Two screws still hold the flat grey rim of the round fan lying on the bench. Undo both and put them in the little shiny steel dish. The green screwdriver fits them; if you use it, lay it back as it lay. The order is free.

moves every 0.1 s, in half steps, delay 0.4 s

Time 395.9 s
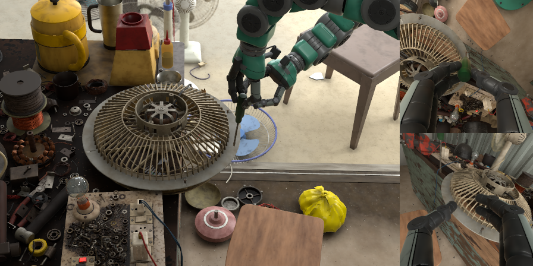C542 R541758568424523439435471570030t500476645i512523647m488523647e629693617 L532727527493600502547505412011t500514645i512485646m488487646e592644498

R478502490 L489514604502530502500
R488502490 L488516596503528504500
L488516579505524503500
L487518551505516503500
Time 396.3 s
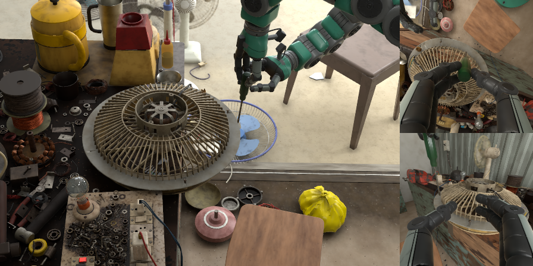C542 R538759580423500436436490577030t500476645i512523647m488523647e626707624 L533728549493600504529506404011t500514645i512485646m488487646e588652510

L486526525
L487524508
L488526502
L490522500500502500500
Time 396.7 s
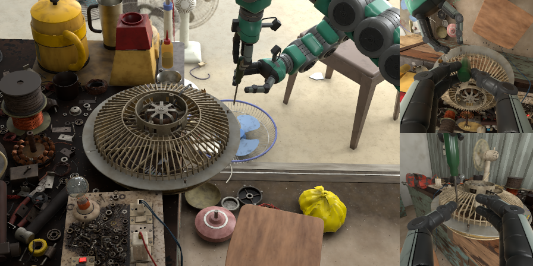C542 R536759579423499436437490577030t500476645i512523647m488523647e625708623 L531731568493600507511508401011t500514645i512485646m488487646e582665520

L493516497
L498508498
hold
Lt500479490i500520491m500515494
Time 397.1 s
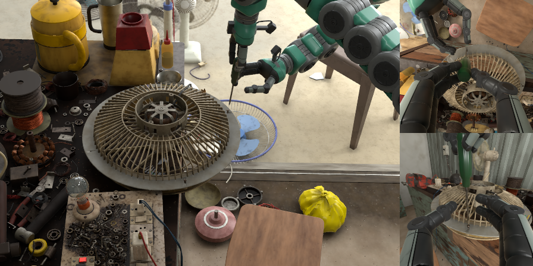C542 R536759579423499436437490577030t500476645i512523647m488523647e625708623 L529736570493599508509509401011t500514645i512485646m488487646e579669521

Lt500482492i500517493m500512495
hold
L500502500500502500500
L500506500500504500500
L500508500500504500500
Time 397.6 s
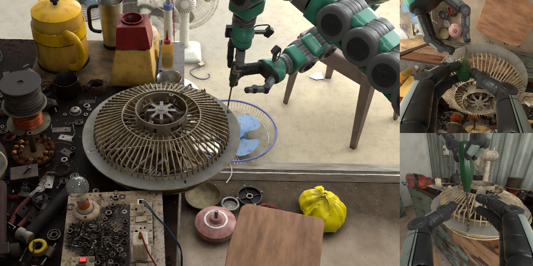C542 R536759579423499436437490577030t500476645i512523647m488523647e625708623 L528738570493599508508508401011t500514645i512485646m488487646e579669521

L502508502
hold
hold
L498498500
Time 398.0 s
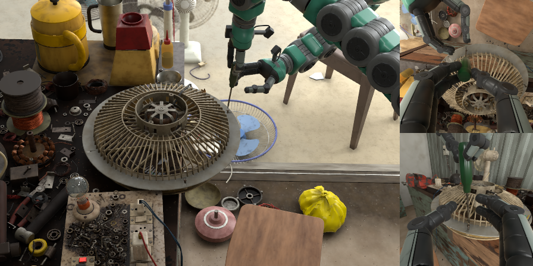C542 R536759579423499436437490577030t500476645i512523647m488523647e625708623 L528739570493599508507508401012t500514645i512485646m488487646e579669521

L498500500
hold
hold
hold
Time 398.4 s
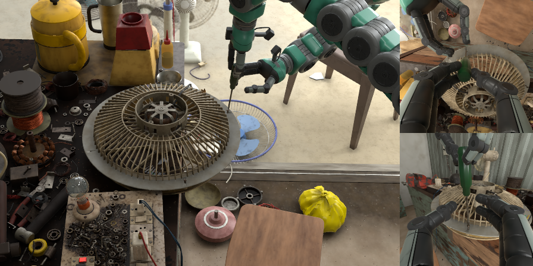C542 R536759579423499436437490577030t500476645i512523647m488523647e625708623 L529739570493599508506508401012t500514645i512485646m488487646e579669521

hold
hold
L500500500500502500500
hold
hold
L500502500
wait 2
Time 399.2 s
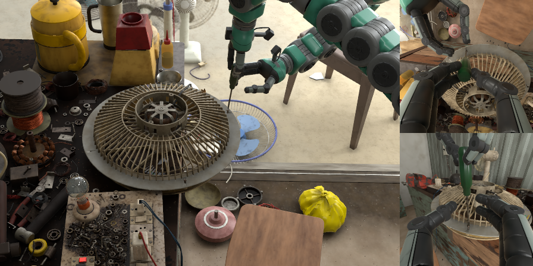C542 R536759579423499436437490577030t500476645i512523647m488523647e625708623 L529740570493599508505508401012t500514645i512485646m488487646e579670521

L500500500
hold
hold
L500502500
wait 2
L500500500502476498500t500478489i500520491m500515494
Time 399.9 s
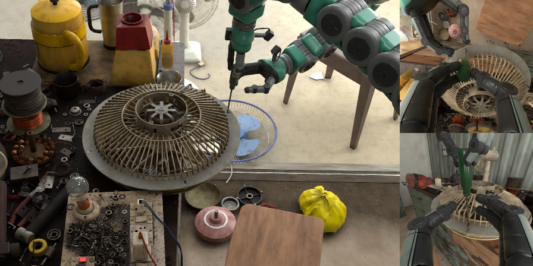C542 R536759579423499436437490577030t500476645i512523647m488523647e625708623 L529740570493599508505508401012t500514645i512485646m488487646e579670521

L502500502502448498500t500480490i500518492m500513494
L503500504503416495500t500482492i500517493m500512495
L503500504505394495500t500480491i500518493m500513495
L500502502507380493500t500478489i500520491m500516493
L501502504507378493500t500475487i500522490m500518492
L501502504507376495500t500474486i500523489
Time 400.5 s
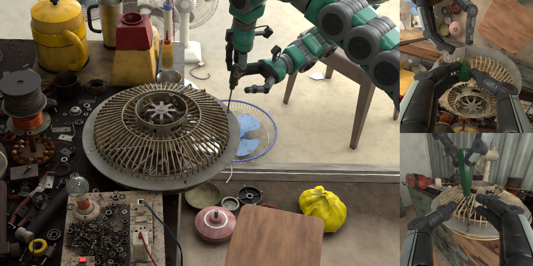C542 R536759579423499436437490577030t500476645i512523647m488523647e625708623 L529740570492599507538509408012t500514645i512485646m488487646e581669523

L501502504507376495500m500519492
L501500504507378495500
L498500502507378495500
L499502504507378495500
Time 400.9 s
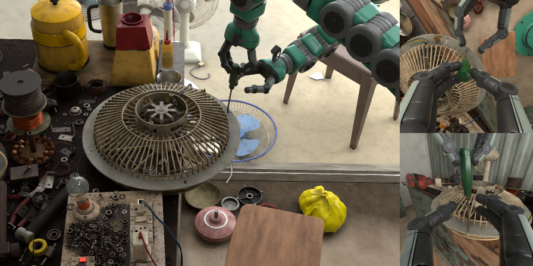C542 R536759579423499436437490577030t500476645i512523647m488523647e625708623 L529740571492600505597509479011t500514645i512485646m488487646e582669525

L498502502507376493500
L498500502507378493500
L496500503507378495500
L498502500505384495500e501530518
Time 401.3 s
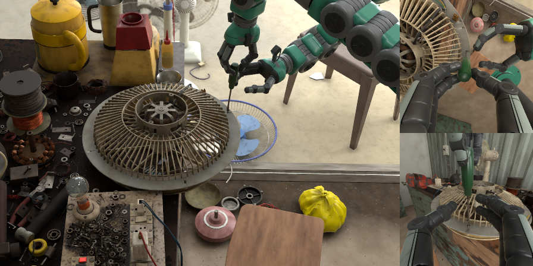C542 R536759579423499436437490577030t500476645i512523647m488523647e625708623 L529740571492600504585504553011t500514645i512485646m488487646e583671529

L498500500505390495500e496522511
L498500498505406495500e491502496
L498500498504424497500e490490488
L498500498502452498500e492492491
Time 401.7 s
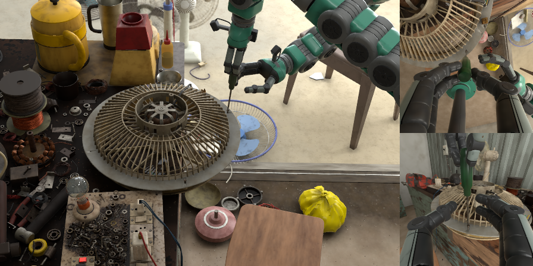C542 R536759579423499436437490577030t500476645i512523647m488523647e625708623 L529740572494600503516498599011t500514645i512485646m488487646e583677533

Lt500478489i500520491m500516493
L500500500t500482492i500517493m500512495
L500500500500500500500
hold
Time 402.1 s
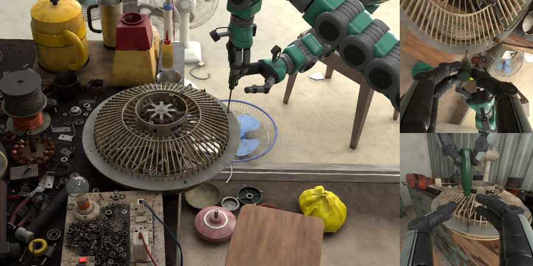C542 R536759579423499436437490577030t500476645i512523647m488523647e625708623 L528740572495600503461495592011t500514645i512485646m488487646e581677532

L500498500500504500500
R500500500 L500498502500510500500
L502494500500510500500
L502490500
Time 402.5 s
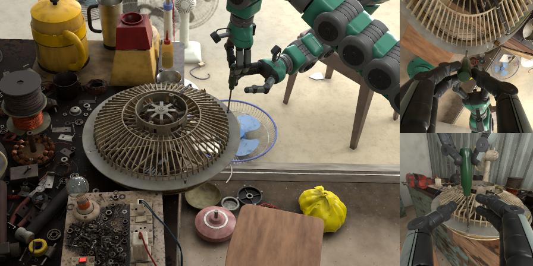C542 R536759578423499436436490577030t500476645i512523647m488523647e625708623 L528740572495600503461495592012t500514645i512485646m488487646e581677531

L502486500
Rt500501500i500498500m500499500 L504484499e497496496
R502498502503500495500t500505500i500494500m500495500 L507476495500508500500e502478487
R505496503510500488500 L509468484498518500500
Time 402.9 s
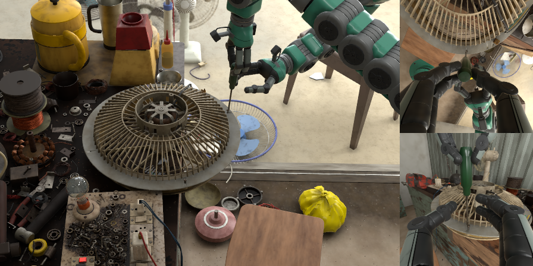C542 R536759578423499436437490577030t500476645i512523647m488523647e625708623 L528739572495600503466495594012t500514645i512485646m488487646e581677531

R505492505517500481500t500505500i500494500m500495500 L513472469498536500500e519444472
R507492505520498476500t500505500i500495500m500495500 L513486449496556501500e525436461
R507494507523500473500t500502499i500498499m500498499 L513490441496568501500t500479490i500519492m500514494
R505492507524500467500t500501500i500498500m500499500 L513492428496582501500t500476488i500521491m500516493
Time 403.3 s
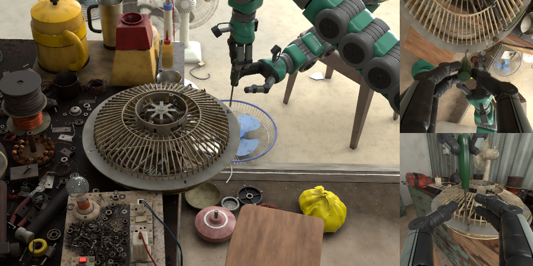C542 R536759579423505436436491576022t500480645i512518647m488519647e625704623 L530733570495600503474496596012t500514645i512485646m488487646e581673529

R505494503525502459500t500501500i500498500m500499500 L514490414496594501500t500474486i500523490m500519492
R498498500523506451500t500504499i500496499m500497499 L516492403494604501500
R493502495520512445500t500508497i500494497m500494498 L518492399494610501500i500523489
R488508488518518444500t500501500i500499500m500499500 L518490401494612499500
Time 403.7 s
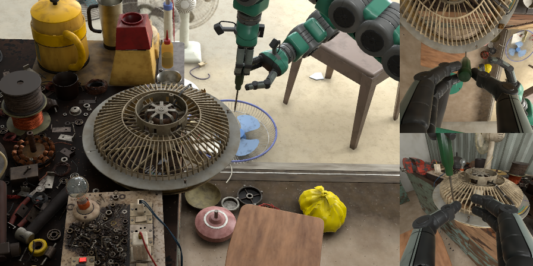C542 R538758580426527438434492575016t500483645i512515646m488516646e626689618 L532732558496600503517498598011t500514645i512485646m488487646e586659519

R486510488516520442500t500501500i500499500m500499500 L518492401493612497500
R485508486516522446500t500496502i500504501m500502501 L516492403496608499500
R485508486519524448500i500503501m500501501 L515492408496604499500
R485510485519526452500 L515494416496594499500
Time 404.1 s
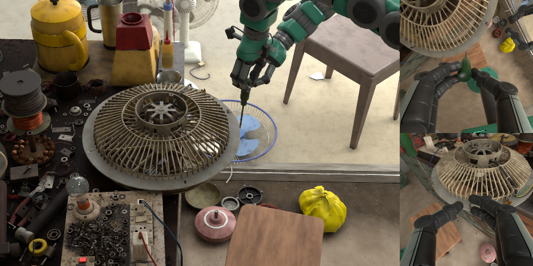C542 R537760580438560449439505579006t500488643i512511645m488513645e620672601 L536731538496600502581502559011t500514645i512485646m488487646e590647502

R487514484521528451500 L511496437496572499500
R487514484522528453500e456520459 L506496458498548498500
R485514485522528457500e446526473 L502496479498524498500
R482522489523526459500e436542484 L499498492500508498500t500480490i500518492m500514494
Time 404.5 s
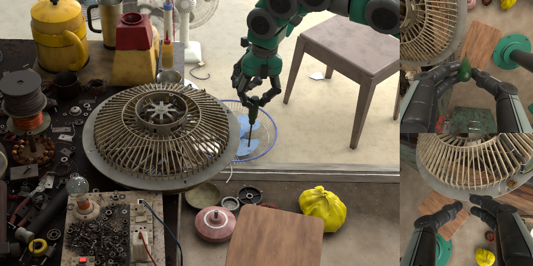C542 R534762578459585466456515589012t500485645i512514646m488514646e611668581 L539729519497600502599503490011t500514645i512485646m488487646e593641487

R478530490526518467500 L500500500t500482492i500517493m500512495
R478540492523512473500
R482536493517506481500e451562487
R489528494510502488500e463542487 L500500500
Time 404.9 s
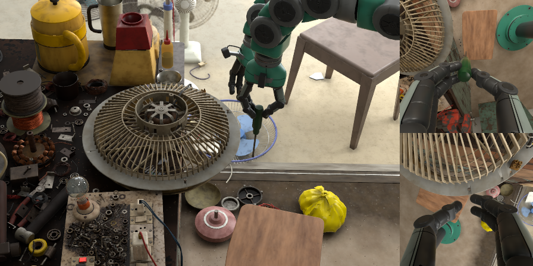C542 R531765575485598486478510597013t500484645i512514647m488514647e600674574 L540729513498600501595502468011t500514645i512485646m488487646e593640482

R496516499e482518493
R498506500
R500500500
L500500500
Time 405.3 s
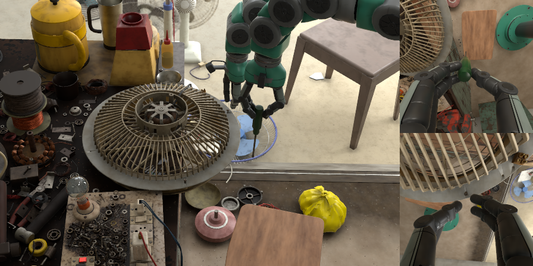C542 R528772574499600499484501599013t500484645i512514647m488514647e590686572 L540729513499600501595502468012t500514645i512485646m488487646e593640482

hold
R500504500
R500508500
R498514498
R498518498
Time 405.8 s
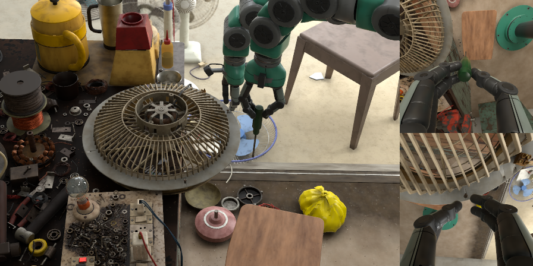C542 R528772574500600500484500599013t500484645i512514647m488514647e589687571 L540729513499600501595501468012t500514645i512485646m488487646e593640482

R498520498
R498516500
R498512500
R498510500
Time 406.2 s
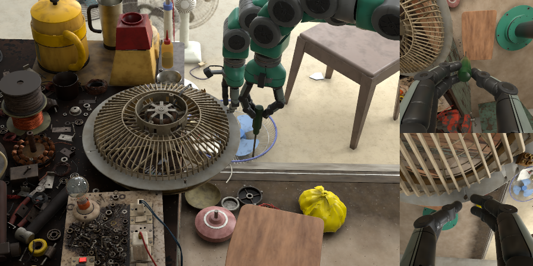C542 R528775574500600500484500599013t500484645i512514647m488514647e589689571 L540729513499600501595501468012t500514645i512485646m488487646e593640482

hold
R500504500
hold
hold
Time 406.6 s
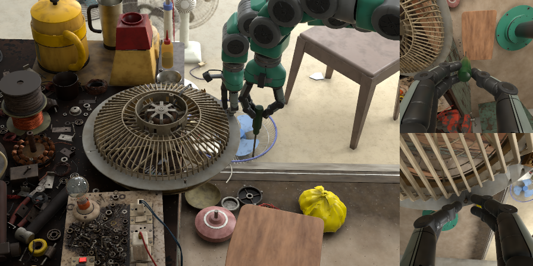C542 R527778574500600500484500599013t500484645i512514647m488514647e588690571 L540729513499600501595501468012t500514645i512485646m488487646e593640482

Rt500503500i500497500m500497500
Rt500505500i500495500m500495500
Rm500495500
Rt500505500i500495500m500495500
Rt500505500i500495500m500494500
Rt500505500i500495500m500494499
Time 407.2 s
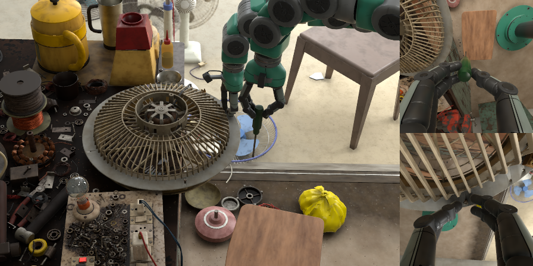C542 R527778574500600500484500599011t500485645i512513647m488513647e588690571 L540729513499600501595501468012t500514645i512485646m488487646e593640482

Rt500502499i500499499m500497498
Rt500505497i500496498m500494497
R500504500t500509495i500493496m500491495
Rt500511495i500492496m500490495
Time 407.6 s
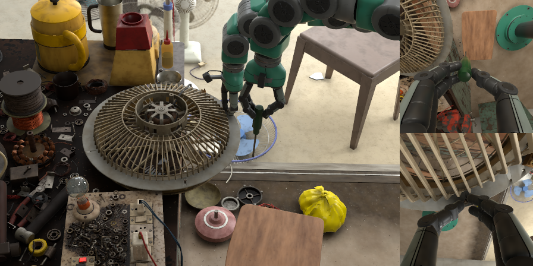C542 R527778574500600500484500599003t500489646i512509647m488510648e588690571 L540729513499600501595501468012t500514645i512485646m488487646e593640482

hold
R500500498t500504498m500493497
hold
hold
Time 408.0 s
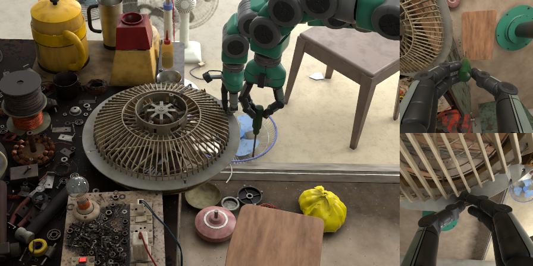C542 R527778574500600500484500599000t500494643i512506645m488508646e588691571 L540729513499600501595501468012t500514645i512485646m488487646e593640482

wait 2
R500498498
R500496498t500501500i500498500m500495499
R500494498t500496502i500501501m500499500
R500492498
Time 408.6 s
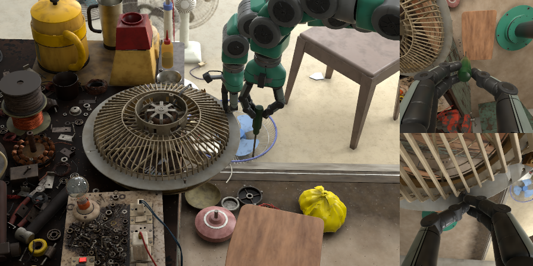C542 R527778574500600500484500599000t500497642i512504645m488507646e588691571 L540729513499600501595501468012t500514645i512485646m488487646e593640482

R500492500t500498501m500499500
R500492500t500501500i500499500
R500494500t500505498i500496498m500495498
Rt500507497i500494498m500494498
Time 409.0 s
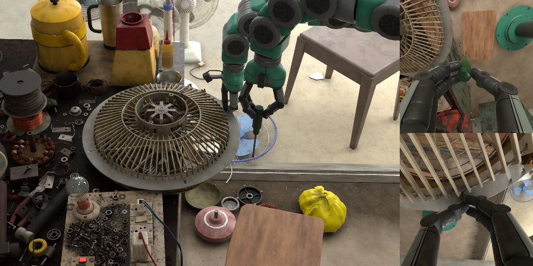C542 R527777573500600500484500599000t500494644i512505645m488505646e588690571 L540729513499600501595501468012t500514645i512485646m488487646e593640482

Rt500504498i500496498m500496498
Rt500499501i500501501m500500501
R500500502i500501501
R500498502
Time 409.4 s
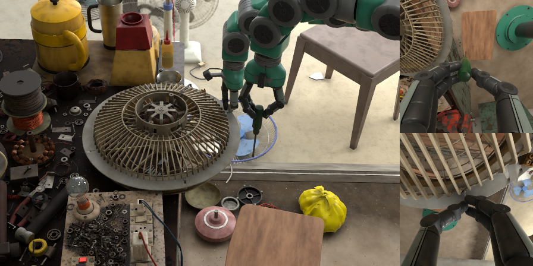C542 R527776573500600500484500599000t500495643i512503645m488504645e588689571 L540729513499600501595501468012t500514645i512485646m488487646e593640482

Rt500501500i500499500m500499499
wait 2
R502496502t500499500i500500499m500500499
R504490501i500501500m500501500
R507482505498498502500t500493501i500507501m500507501
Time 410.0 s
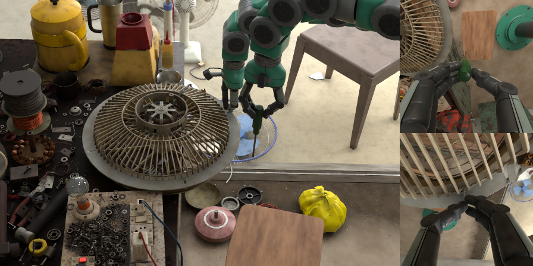C542 R527776574500600500484500599000t500494644i512504646m488504646e589689571 L540729513499600501595501468012t500514645i512485646m488487646e593640482

R511474506495496507500t500487501i500513501m500513501
R513476506487492517500t500483501i500517501m500517501
R513482506480488526500i500513500e552446517
R512490510476486533500e557456522
R512492512474484537500t500498500e557466524
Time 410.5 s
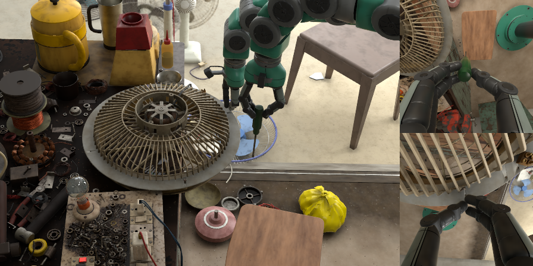C542 R528773574498600499483501599000t500491645i512508646m488508646e591684571 L540729513499600501595501468012t500514645i512485646m488487646e593640482

R512492512473484542500 L499500506500504500500
R513494514474484544500 L498502521500512502500
R510492512476484545500 L496502543501522504500
R512496510478486545500e535500569 L495504572501536504500
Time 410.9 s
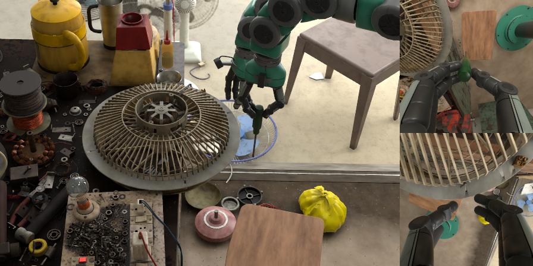C542 R530770575480597484473510596029t500476646i512522647m488522647e602675575 L540729513499600501595501468012t500514645i512485646m488487646e593640482

R512498508478486547500e535518579 L493506591503548506500
R510496510481486548500 L493506601503552507500t500478489i500518492m500515493
R510496510481486548500 L491506601503554507500t500476487i500520491m500517492
R510498508481488548500 L493508603501554508500t500474485i500522490m500519491
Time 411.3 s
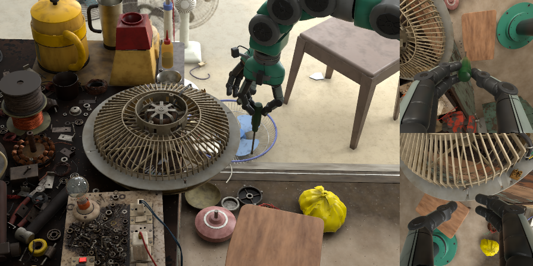C542 R532768578454581464459516590030t500476646i512523647m488523647e611672586 L539729520498600502591503458012t500514645i512485646m488487646e592642489

R510498508481488550500 L491506601502554510500
R508498511481490550500 L491508601502552510500t500474486
R506496511483492548500 L486510590501544508500
R506500511489496537500 L481508575501530506500
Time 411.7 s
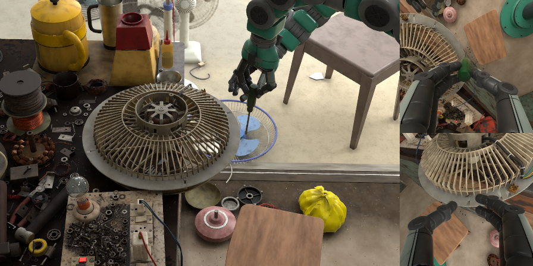C542 R534767579434555450446512584030t500476646i512523647m488523647e619680606 L538731540495600505569507427011t500514645i512485646m488487646e591647503

R503498507492498524500 L478514555501516504500
R501496504 L477512541
L475512531500502502500
L480510522
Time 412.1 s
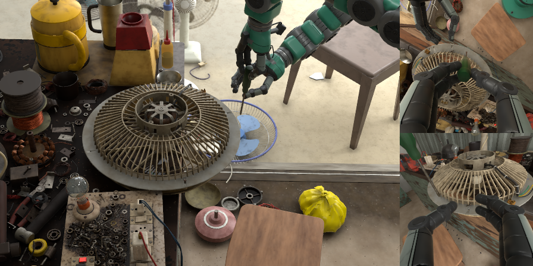C542 R536766580423525441440503580030t500476646i512523647m488523647e625697620 L536732560492599507540510409011t500514645i512485646m488487646e590656517

L486506515
hold
L498498502502500502500
hold
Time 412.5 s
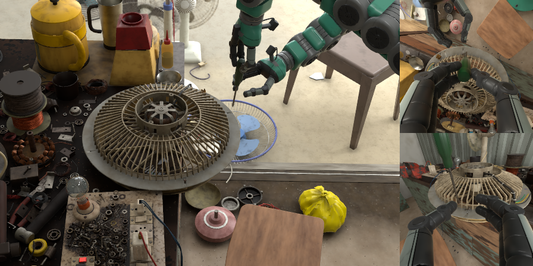C542 R536765581422518440439500579030t500476646i512523647m488523647e625700621 L531734568491599507535510407011t500514645i512485646m488487646e586664524

hold
Rt500499500i500501500m500501500
Rt500488503i500511503m500511503
Rt500474505i500529505m500526504
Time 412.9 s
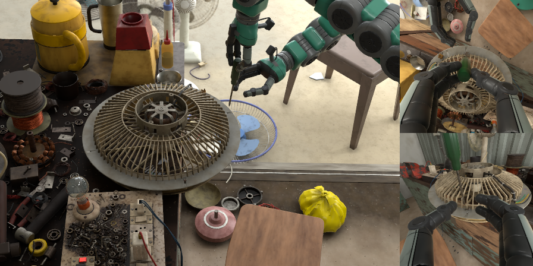C542 R536765581422518440439500579030t500476646i512523647m488523647e625700621 L530735569491599508535511407011t500514645i512485646m488487646e585665525

Rt500460502i500543501m500541501
Rt500459497i500540497m500540497
Rt500474495i500525495
Rt500487496
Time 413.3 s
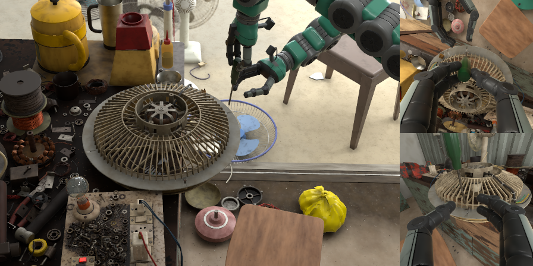C542 R536765581422518440439500579052t500465649i512534650m488534650e625700621 L530735569491599508535511407011t500514645i512485646m488487646e585665525

hold
Rm500502499
Rt500504500i500496500m500497500 L500502498
Rt500510500i500490500m500491500 L497510494
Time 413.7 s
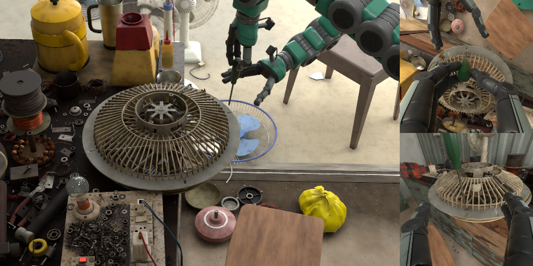C542 R536765581422518440439500579126t500426646i512573647m488572647e625700621 L530735569491599508535511407011t500514645i512485646m488487646e585665525

Rt500511500i500489500m500489500 L492518489
Rt500510499i500490499m500490499 L490522488
Rt500508499i500490499m500490499 L492520489
Rt500506500i500489500m500489500 L493516493
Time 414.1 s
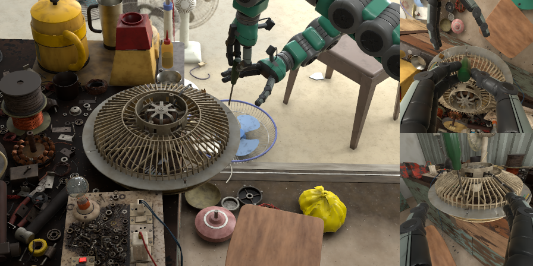C542 R536765581422518440439500579122t500430646i512569647m488569647e625700621 L529735569491599508535511407011t500514645i512485646m488487646e585665524

Rt500506500i500488500m500488500 L493510495
Rt500506500i500488498m500488499 Lt500476487m500518492
Rt500507500i500488495m500488495 Lt500481491i500517493m500513494
Rt500508500i500487488m500488489 Lt500482492m500513495
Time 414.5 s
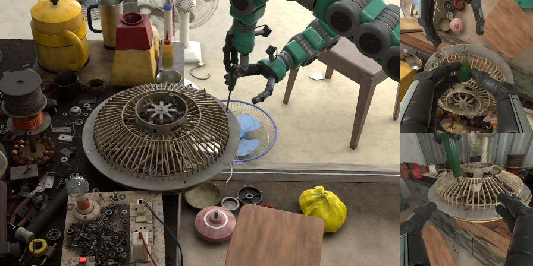C542 R536765581422518440439500579097t500441646i512555646m488555647e625700621 L528740567491599508535511407011t500514645i512485646m488487646e584666523

Rt500509499i500487486m500487485
Rt500509496i500489489m500489489
Rt500509492i500490495m500490494
Rt500509489i500491499m500490499
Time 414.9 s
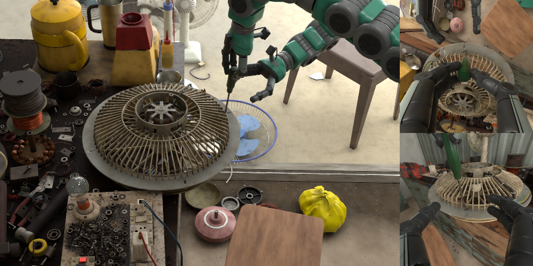C542 R536765581422518440439500579073t500449646i512539641m488539642e625700621 L527740567491599508535511407011t500514645i512484646m488487646e583666523

Rt500512488i500488500m500488500
Rt500510491i500495500m500495500
Rt500508495i500494499m500494499
Rt500506499
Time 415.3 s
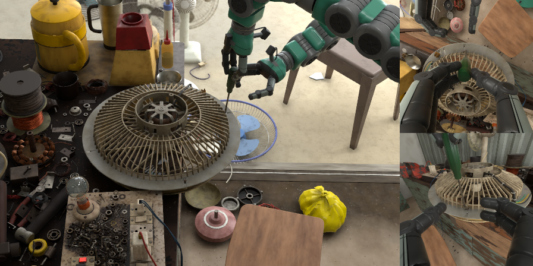C542 R536765581422518440439500579047t500461638i512525631m488526631e625700621 L527740567491599508535511407012t500514645i512484646m488487646e583666523

Rt500505500i500497500
Rt500508500m500498500
hold
Rt500506500
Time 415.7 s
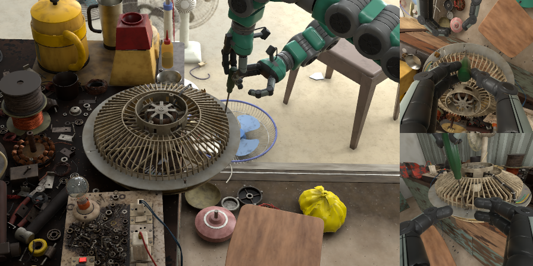C542 R536765581422518440439500579028t500472629i512518630m488518631e625700621 L527740567491599508535511407012t500514645i512484646m488487646e583666523

Rt500502500
Rt500501499i500498499m500498499
Rt500502500i500499500m500500501 L498502498
Rt500502499i500498499m500498499 L495504497
